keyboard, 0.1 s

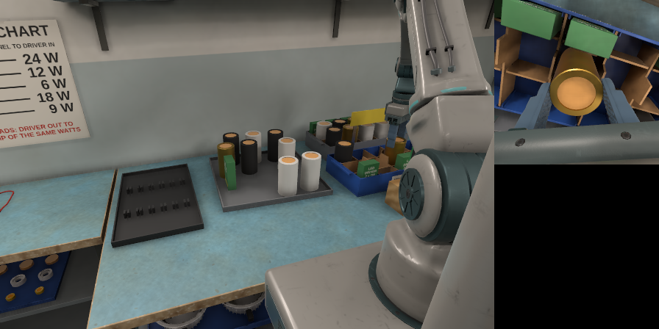R 450 361 845, 0 100 0, -76 0 -65, 54. Base. Camera 486, -1 45 89, 100 3 0

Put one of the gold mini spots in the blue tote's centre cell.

> f5 s1 x10
